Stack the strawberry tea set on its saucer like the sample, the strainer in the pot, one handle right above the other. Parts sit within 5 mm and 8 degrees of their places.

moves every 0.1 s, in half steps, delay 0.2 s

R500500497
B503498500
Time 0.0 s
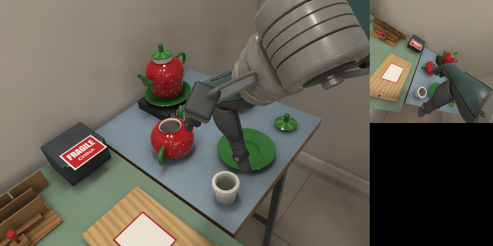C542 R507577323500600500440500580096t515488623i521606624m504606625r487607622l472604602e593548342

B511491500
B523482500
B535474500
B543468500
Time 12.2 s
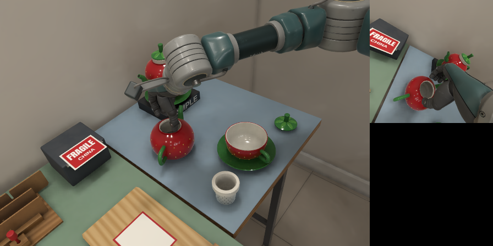C542 R480611378501600501446500584058t515510624i521583626m504584625r487584622l473586609e573562385

R499500496
Rt500499500i500502500
Rt500491500i500512498m500506500r500502500
Rt499475497i500524494m500520496r500513498l499506498
Rt499464490i500534488m500531492r500525495l499517493
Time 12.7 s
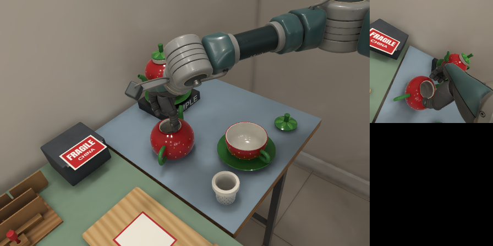C542 R480611378500600501446500584058t515510624i521583626m504584625r487584622l473586609e573563385

Rt500465483i500531486m500536485r500534489l498527486
Rt499478486i500521488m500524489r500530487l498531477
Rt500490491i500511493m500514492r500519490l499520483
Rt501497496m500506496r500511493l499509490
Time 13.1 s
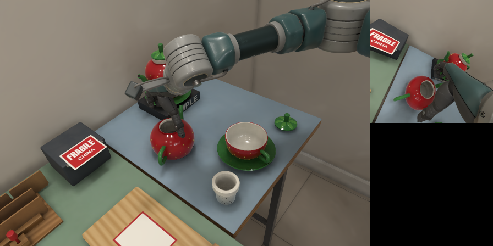C542 R480611378500600501447500585096t514474616i521619614m504616617r487609617l471604602e573563385

Rt500499498l499504495
R500506497t501504503i500494504m500495504r500495504l501496504
R502522499498500501500t500504504i500493505m500495504r500494505l501497504
R500540500t501504504m500495504r500495504
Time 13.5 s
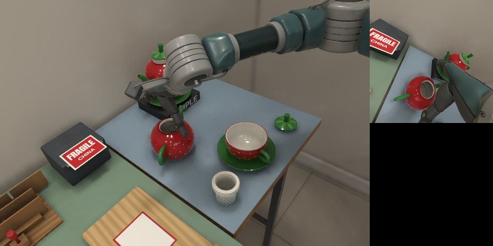C542 R480611378500600501447500585096t515464607i521630608m504630608r487630605l469624584e573563385

R500550500t500503503i500496503m500496504r500496503l501497503
R500552497t500503502
R500550497t500503502i500498502
R500542497t500507505i500497503m500494504r500496503l501497503
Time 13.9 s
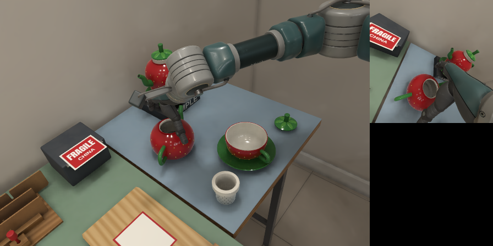C542 R480618379500600500447500585096t515468611i521622613m504624614r487623611l471620589e574567385

R500532497t500509506i500496503r500496503
R500522497t500503502i500495503m500494503r500496503l500497503
R500512497i500495503m500495503r500495503l500496504
R500504497t500499500i500496503m500495503r500495503l500496504
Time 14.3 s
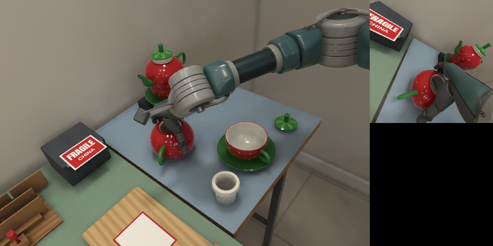C542 R480627379500600500447500585096t515476616i521619616m504618618r487619614l472616593e574571384

R500500497t500503501i500497503m500496503r500496503l500495504
Rt500505502i500496503m501500500r500496503l500495503
Rt500505502i500494503m500501499r500496503l500494504
Rt500503502i500497501r500494503l500493504
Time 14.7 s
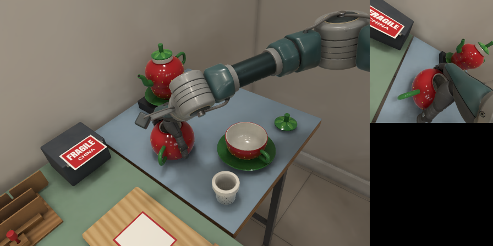C542 R480629379500600500447500585096t515477617i521614620m504613622r487613618l472611598e574572384

Rt500503502i500499500r500494502l500495503
Rt500504503r500494501l500495503
Rr500495500l500495502
Rt500511503i500495502m500497501r500501500l499506497
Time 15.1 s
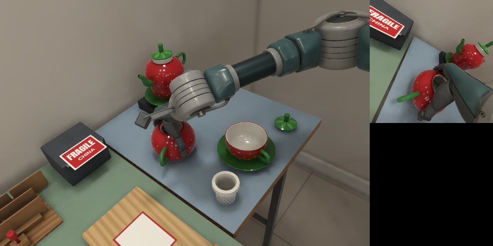C542 R480629379500600500447500585096t515482620i521610622m504614621r488607621l473599605e574572384

Rt500526505i500487504m500493502
Rt500539504i500480505m500490502r501499501
Rt500534503i499479505m500491501r501491502
Rt500534503i499477505m500489502r501490502l500498501
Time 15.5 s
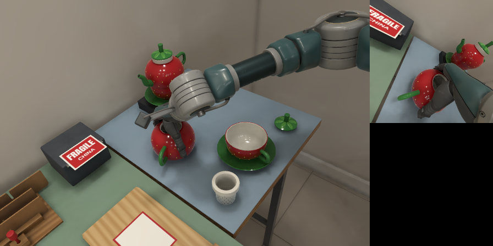C542 R481629378500600500447500585096t515486622i521610622m504612622r487609621l472603603e574572384

R503492497500496500500
R507474496500490500500l500499500
R517452495503484500500m501489502l500502499
R533440489501474502500
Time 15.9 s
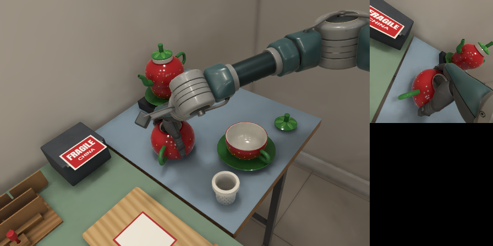C542 R481628379500600499446501584096t516488623i521609622m504611622r487608621l472602603e574572384

R549440489500468500500
R559448488500464500500t497533502l500499501
R562454488500464500500
R566462484500464500500
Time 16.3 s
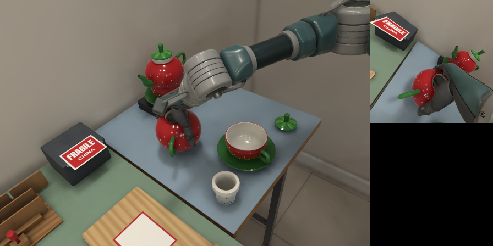C542 R487618377500600500432500574096t517488623i521610622m504612622r487608621l472605602e583566389

R569466485500466500500
R571472483499466498500t496532502m501488502
R570476486499464498500
R572482485502464499500
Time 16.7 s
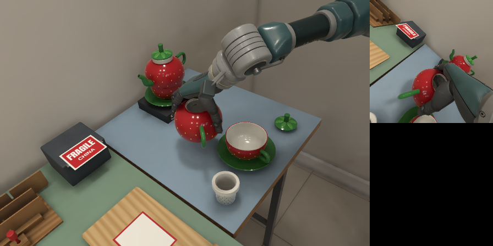C542 R501611375499600500416499554096t517489623i521610621m504612622r487608621l472603603e600562394

R575488485502464499500
R575496485500464500500t495532502i499476506r502490503
R568504486500470500500
R550516488499478498500
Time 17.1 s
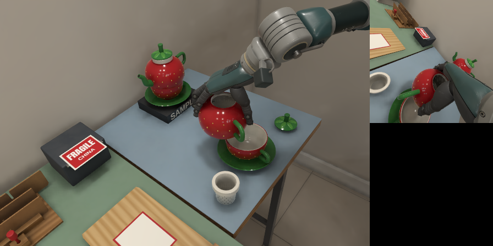C542 R516607372500600500405500530096t516489623i521610621m504612622r487609621l471603603e618560395

R529520491499488498500t497531502r501487503
R512514495
R503504497
hold
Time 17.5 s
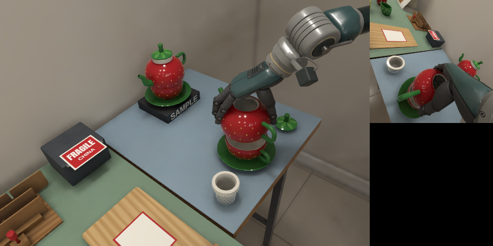C542 R527610370500600500401500514096t514489623i522610622m504612622r488609621l471603603e630561393

hold
R503512497
R506526498503500500500
R506528498
R500520497t498521503i498482505m501491502r501490502
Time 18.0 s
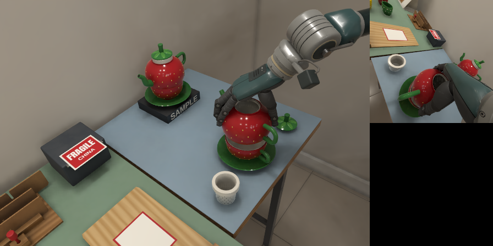C542 R528612370500600500401500514096t514489623i522610622m504612622r487609621l471603603e631562393

R497512497t499508502i499494502m500497501r500497501
R499506498t500499500i500501500m500501500r500501500
Ri500501499m500502499r500502499l500502499
Rt500500501i500501499m500502498r500502499l500503498
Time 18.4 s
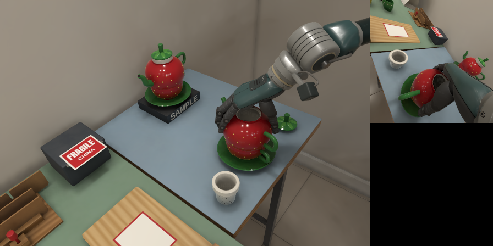C542 R528616370500600500401500514096t515487622i522611622m504612622r487609621l471603603e631564393

Rt500500501i500501499m500503498r500503498l500503498
Rt500497499i500505496m500505496r500505497l500506496
Rt500488493i500511491m500511492r500509493l500511491
Rt501485490i499511492r500507495l500510492
Rt500491493i499505496m500505496r500505496
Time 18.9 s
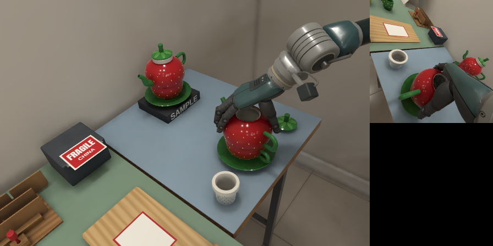C542 R528617371500600501401500514096t515483621i522614619m504617619r487613619l472606601e632565393

R499496493t500499498i500499501m500500501
R494478484i500496503m500497502l499503497
R485460471500498500500t500502502i500497503m500496503
R470454444t500501501
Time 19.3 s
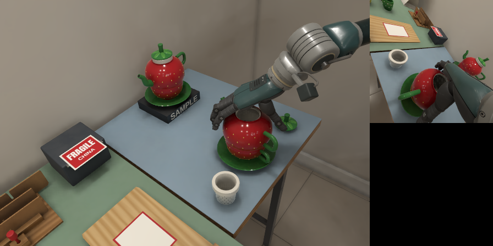C542 R528617370500600500401500514096t515471613i521623612m504625613r487621613l472614595e632565393

R458462419500496500500t500502501i500499501m500498502r500497502l500497502
R450478403500496500500t500506504i500493505m500493505r500492506l500492506
R450496403500496500500t500511507i500488508m500488508r500488508l500489507
R455520409499496498500t500510506i500487508m500488508r500488506l500489506
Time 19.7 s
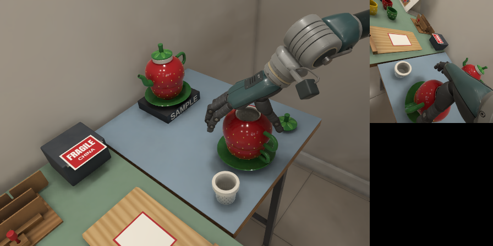C542 R523609360500600500401500512096t515474615i521620615m504621616r487620613l472613596e622562394

R462538424i500486506m500487505r500486503l500495503
R476550449500498500500t500509503i500485503m500487502r500488501l499497502
R488550471t500512503i500489501m500488500r500494500
R495532488t500512502i500498499m500496500r500495500
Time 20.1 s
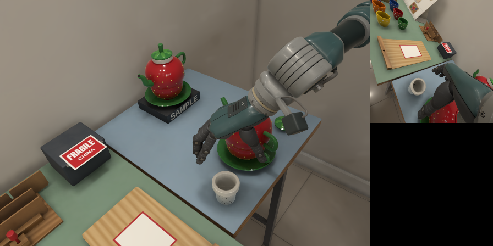C542 R514612343501600500400501510096t515484622i521605625m504607625r487605621l473597606e602565394

R499512496i500499499m500496500
Rt500502500i500501500m500499500
R500500497500498500500t500505501i500495501m500497500
Rt500501500i500499500m500499500
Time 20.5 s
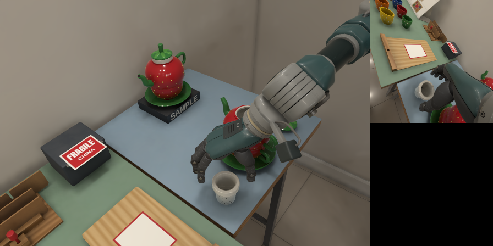C542 R512619339500600500400500510082t515498625i521595625m504596625r487596621l472596607e599569393

Rt500504500i500497500m500499500
Rt500509500i500496500m500498500
Rt500498500i500502500m499500500
R500506500m500501500
R500518503501502502500t500494499m500501500
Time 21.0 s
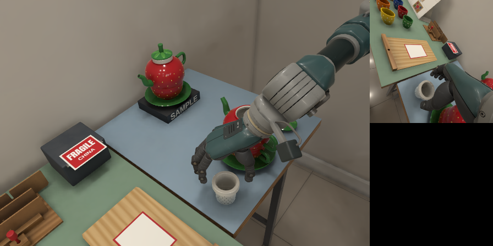C542 R512619339501600500400501509074t515504625i521591626m504594625r487595621l472596607e599569393

R500528503t500501499i500497500m500495500r500494500l500498501
R502528499m500495500
R500520497t500508500i500492500m500491500r500491500l501493502
R500510497t500512500i500490500m500488500r500488500l501489502
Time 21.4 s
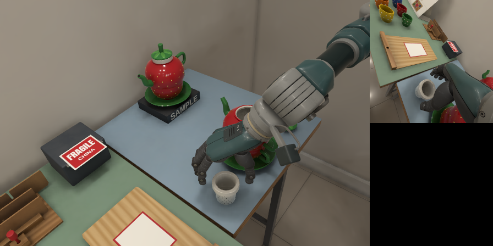C542 R512622340500600500400500509078t515500624i521593626m504593625r487594621l472596607e600571393

R499504496t500512500i500490500m500488500r500488500l500489501
Rt500511500i500489500m500488500r500489500l500488500
Rt500499500i500501500m500500499r500497500l500495500
Rt500506499i500500499m500500499
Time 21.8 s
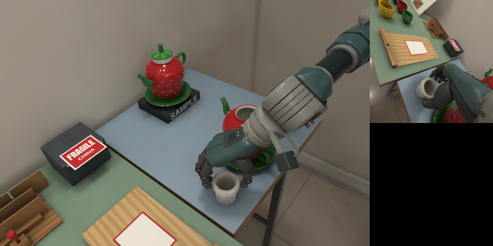C542 R512625340500600500400500510055t515511624i521582626m504580626r487580621l473584609e600573392

Rt501512499i500498499m500499499r500501500
Rt501514499i500494500m500496500
Ri500493500m501495499
R499488498t500513499i500490499m501492499r500497500l500497500
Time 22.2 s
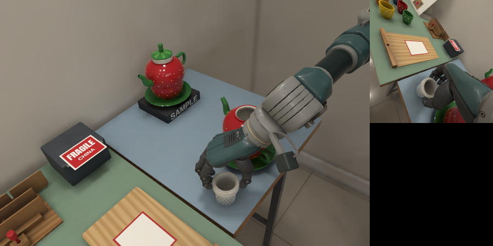C542 R512625340500600500400500510053t515513624i521581625m504581625r487577621l473578609e600573392

R499466498m500491499
R500438500t500514498m500492499
R504416505
R508404512
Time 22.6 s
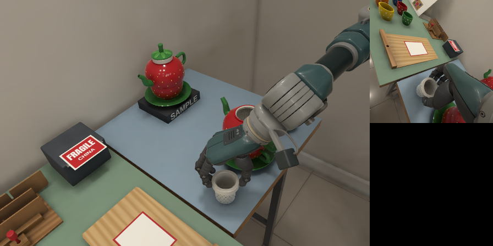C542 R512622340500600500400500509052t515513625i521580625m504580626r487574621l473576609e599572393

R511402522
R518408535
R524416548
R530430561
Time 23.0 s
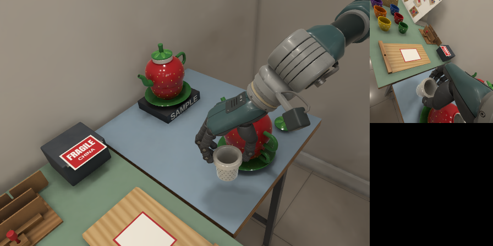C542 R514604343500600501400500509052t515513624i521580625m504579626r487574621l473576609e602560394

R535446573
R539464580e582488497
R541482583
R535500573500502500500
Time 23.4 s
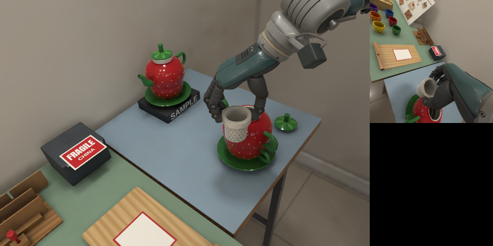C542 R520589355500600501400500509052t515513624i521580625m504579626r487574621l473576609e615553395

R525514553
R514516528
R506510510
hold
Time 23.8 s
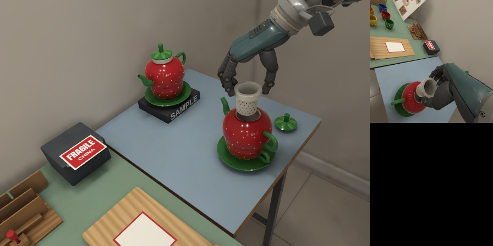C542 R527588371500600500400500510052t515513624i521580625m504579626r487574621l473576609e629554393

hold
hold
R500514497504500499500
R502532496506500498500
R502544496506500498500
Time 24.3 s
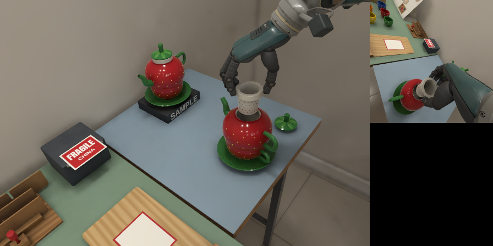C542 R528589372500600500400500510052t515513624i521580625m504579626r487574621l473576609e630555393

R500544497
R500542497
R500536497
R500526497
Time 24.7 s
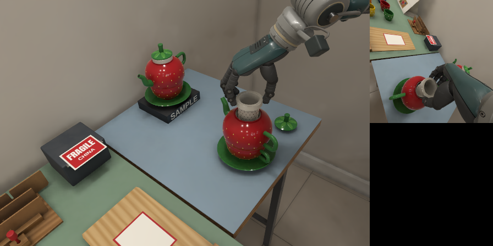C542 R528597372501600504400501510052t515513624i521580625m504579626r487574621l473576609e630558393

R500518497t501512499i499494500m500495499
R500510497t500504500i500498500m500498500
R500506497t500499500i500501500m500501500r500501500l500501500
Rt500499500m500501500r500502500l500502500
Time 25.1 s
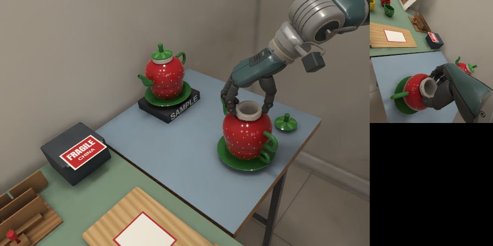C542 R528603373501600503401501510052t515513624i521580625m504579626r487574621l473576609e631561393

Rt500498500i500502500m500502500r500503500l500503500
Rt500498500i500502500m500502500r500503500l500503500
Rt500494500i500506500m500506500r500507500l500507500
Rt500494500r500511500l501509500
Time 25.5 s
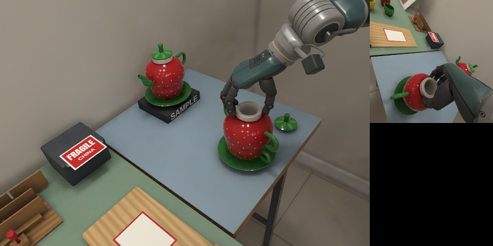C542 R528604373501600504401501510057t515510624i521582625m504582626r487576621l473578609e631561393

Rt500496500
R500498497t500499500l500503500
R502494509t500501500l499502500
R507492526500504500500l499502500
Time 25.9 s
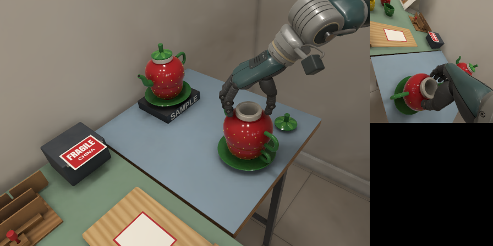C542 R528604373501600503401501510067t515505624i521588625m504587626r487587621l473588609e631561393

R518498551500512503500
R529510570500520506500t500503500i500497500m500497500r500497500l500498500
R546522574500522506500t500508500i500491500m500491500r500491500l500492500e562506480
R558530569501524504500t500512500i500488500m500488500r500488500l500490500e574504475
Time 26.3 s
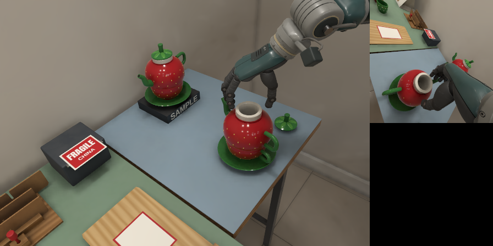C542 R530604380500600503401500515066t515506624i521588625m504587626r487587621l472590609e634561392

R570536550501524504500t500511500i500488500m500487500r500488500l500493499
R579540532501524507500t500510500i500495500m500494500r500495500l500492499
R583546515501524507500t500503500i500495500m500496500r500496500l500496500
R578548506501522504500t500503500l500496500
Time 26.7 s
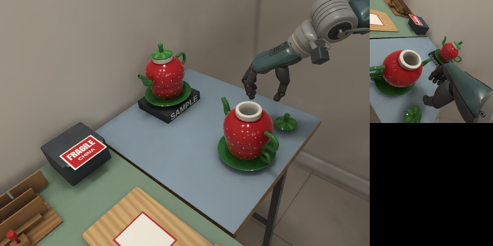C542 R543610393497600503405496532040t515518624i521574625m504573626r487574621l472578609e649563387

R558548500500516503500i500498500m500498500
R534540497498510501500t500507499i500497499m500497499
R514524495500504500500t500501500i500499500m500499500
hold
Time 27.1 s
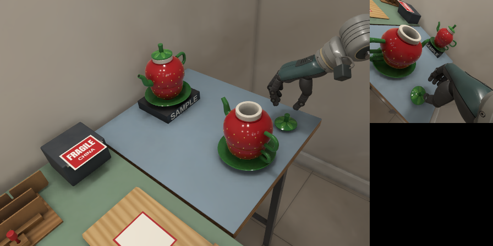C542 R557620395493600504411492545034t515522624i521571625m504570626r487571621l472573609e664564378

R500500497t500498500m500501500
hold
R500502497
R497516497500502500500
R497530497t500502500i500497500m500497500r500497500l500497500
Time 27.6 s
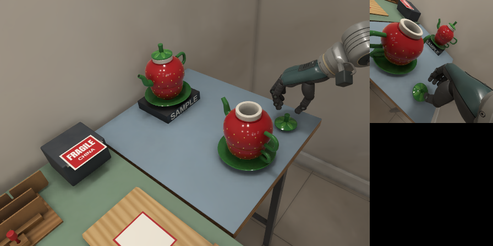C542 R558622395493600504411492546032t515523624i521570625m504570625r487571621l472573609e665565377

R497534497i500499500m500499500r500496500l500496500
R500528497t501506499i500497499m500498499r500494500l500494500
R500518497t500504500i500495500m500495500r500497500l500496500
R500508497i500496500r500495500l500495500
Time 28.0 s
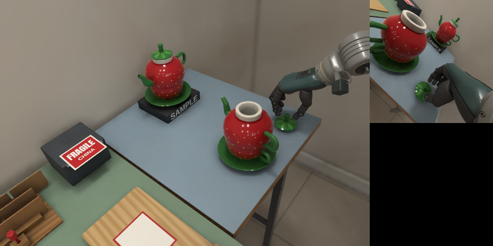C542 R558628395493600504412492546029t515525624i521568625m504568625r487568621l472570609e665566378

Rt500502501i500496501m500496501r500495500l500494500
Rt500503500i500495500m500495500r500495500l500494500
Rt500504500i500495500m500494500r500495500l500494500
Rt500504500i500494500m500494500r500495500l500494500
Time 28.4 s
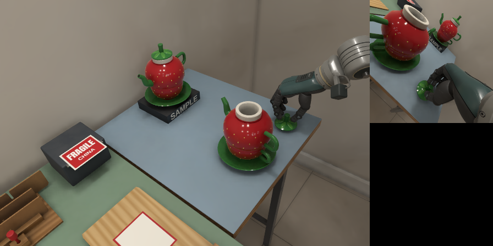C542 R558630395493600504412492547019t515529624i521563626m504563626r487562622l472563609e664567378

Rt500504500i500495500m500494500r500495500l501494500
Rt500504500i500494500m500494500r500495500l501495500
Rt500505500i500494500m500494500r500495500
Rt500503499i499497499m500499499r500494500l500497500
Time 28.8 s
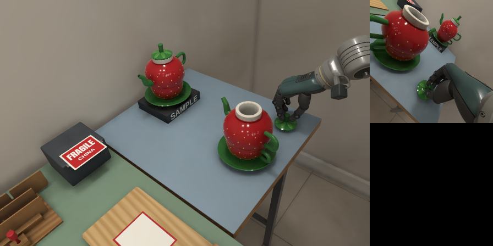C542 R558630395493600504412492547008t515533624i521557626m504555626r487556622l472555609e664567378

R500496497t500508497i499496497m501499498
R500476497t501514495i499494497m501498498
R497450497i499493497
R493422495t501513496i499491497m500495498l500499500
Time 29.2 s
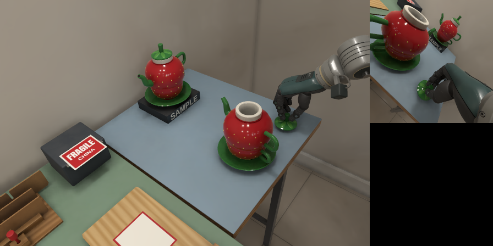C542 R558629395493600504412492547005t515535624i521555625m504554625r487549622l472552610e664567378

R488404489t501512496
R477398483
R466402474e472474522
R454410466499500498500e458476531
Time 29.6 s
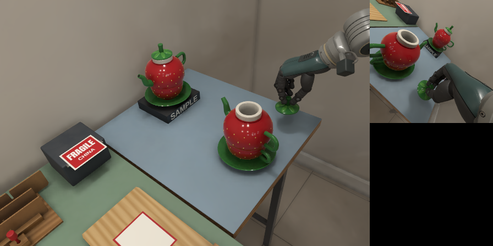C542 R557613394493600504412492547003t515536624i521555626m504554625r487549622l472551610e665564378

R445418458
R434434449
R426448443
R420466440499500498500
